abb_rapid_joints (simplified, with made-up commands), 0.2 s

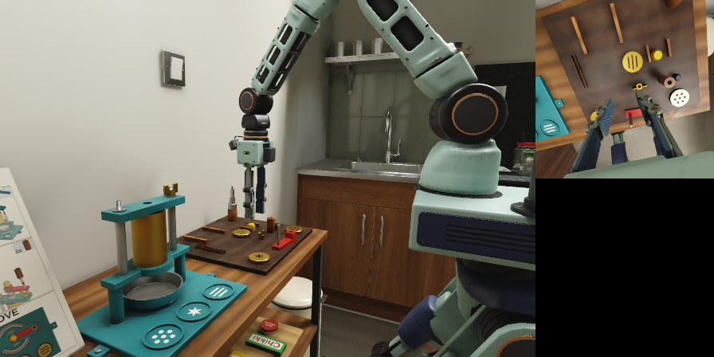R joints -13 33 -18 110 16 39 -16, 492 -13 113, 0 0 -100, 2 -100 0, 47. Torso joints 344. Base. Camera 78 727 339, 45 -88 -17, -89 -46 1
MoveAbsJ [-13.0,32.9,-18.2,110.2,15.6,39.2,-15.6], v10, fine, tool0;
g_MoveTo 46.8;
Set_torso [343.8];
Set_base [0.0,0.0,0.0];

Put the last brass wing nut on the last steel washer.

MoveAbsJ [-9.2,36.3,-17.9,110.2,18.3,35.7,-21.3], v300, fine, tool0;
Set_base [0.0,0.2,0.0];
